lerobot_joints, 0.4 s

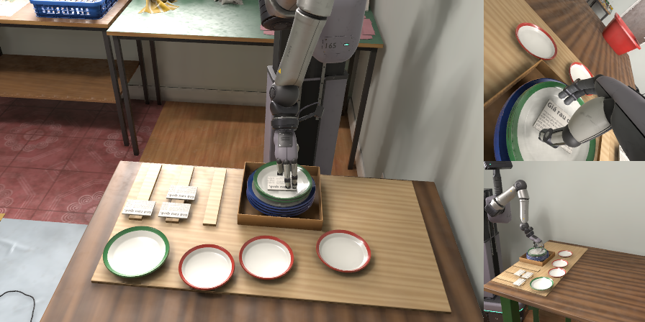R joints 134 -9 -12 133 -15 37 35, 426 -192 87, 3 11 -99, 97 -26 0, 51, tips 13 7 105, 20 71 105, 5 71 106, -8 34 55. Torso joints 743. Base. Camera 1228 -450 796, -77 13 -62, 16 99 1
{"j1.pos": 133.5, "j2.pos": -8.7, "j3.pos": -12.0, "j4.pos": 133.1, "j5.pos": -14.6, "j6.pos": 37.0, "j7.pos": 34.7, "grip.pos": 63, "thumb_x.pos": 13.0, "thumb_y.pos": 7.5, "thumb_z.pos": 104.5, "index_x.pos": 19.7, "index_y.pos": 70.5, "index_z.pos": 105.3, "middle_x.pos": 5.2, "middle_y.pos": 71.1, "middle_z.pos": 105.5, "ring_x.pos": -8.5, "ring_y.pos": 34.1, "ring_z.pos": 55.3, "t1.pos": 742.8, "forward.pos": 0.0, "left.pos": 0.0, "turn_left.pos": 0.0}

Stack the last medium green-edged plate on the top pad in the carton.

{"j1.pos": 139.5, "j2.pos": 7.0, "j3.pos": -21.3, "j4.pos": 127.6, "j5.pos": -32.3, "j6.pos": 29.4, "j7.pos": 33.4, "grip.pos": 23, "thumb_x.pos": 13.0, "thumb_y.pos": 25.0, "thumb_z.pos": 104.6, "index_x.pos": 19.7, "index_y.pos": 56.5, "index_z.pos": 105.4, "middle_x.pos": 5.2, "middle_y.pos": 56.3, "middle_z.pos": 105.6, "ring_x.pos": -8.5, "ring_y.pos": 34.1, "ring_z.pos": 54.6, "t1.pos": 742.8, "forward.pos": 0.0, "left.pos": 0.0, "turn_left.pos": 0.0}
